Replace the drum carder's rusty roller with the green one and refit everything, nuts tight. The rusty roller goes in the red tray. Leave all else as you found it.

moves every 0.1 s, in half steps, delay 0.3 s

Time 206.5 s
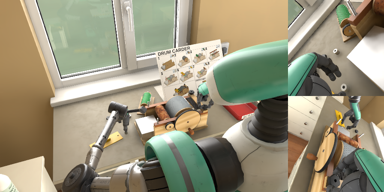C537 R560667450500600500400500493010t516529624i516566625m507544570r490540563l479540557e651631405 L469691447499600499504499400030t515475624i523431625m506431625r490460566l479461560e447645341

hold
Rt498510498
hold
Rt499499500i501501500
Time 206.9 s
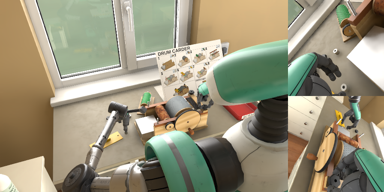C537 R560667450500600500400500493010t514529624i517566625m507544570r490540563l479540557e651631405 L469691447499600499504499400030t515475624i523431625m506431625r490460566l479461560e447645341

Rt499496500i501504500
Rt499495500i501505500
Rt500497500i499503500
Rt502498500i497502500
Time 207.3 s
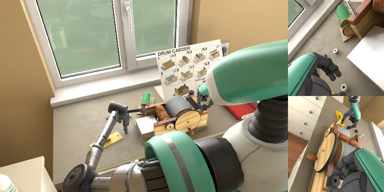C537 R560667450500600500400500493013t513528624i518568625m507544570r490540563l479540557e651631405 L469691447499600499504499400030t515475624i523431625m506431625r490460566l479461560e447645341

Rt504499500
Ri498500500
Rt502503500i499497500
Rt501509499i500492499
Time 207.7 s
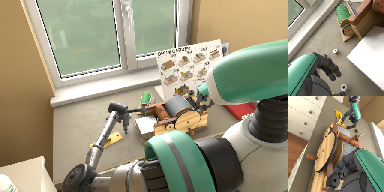C537 R560667450500600500400500493018t515524624i516571625m507544570r490540563l479540557e651631405 L469691447499600499504499400030t515475624i523431625m506431625r490460566l479461560e447645341

Rt500513498i501487498
Rt498511498i502488498
hold
hold
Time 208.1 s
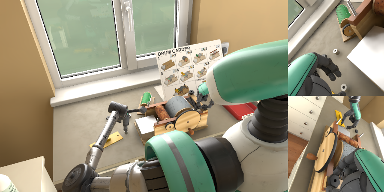C537 R560667450500600500400500493011t517529624i515567625m507544570r490540563l479540557e651631405 L469691447499600499504499400030t515475624i523431625m506431625r490460566l479461560e447645341

hold
hold
Rt498510497
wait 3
Rt501509497
Rt500504498i500495498
